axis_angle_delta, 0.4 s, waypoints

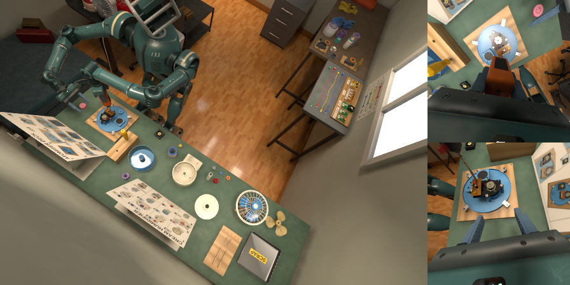R 488 -208 105, -7 70 -71, 99 10 1, 66. L 417 -67 243, 0 0 -100, -71 -71 0, 42. Base. Camera 772 634 1273, -42 -6 -91, -51 84 18

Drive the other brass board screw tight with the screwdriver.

right position: 0.1 0.1 -0.1; rotation: -0.96 -0.29 0.06 0.2
left position: 0.0 0.0 1.0; rotation: 0.00 0.00 1.00 2.2; gripper: 3.2
base: 0.0 0.0 0.0
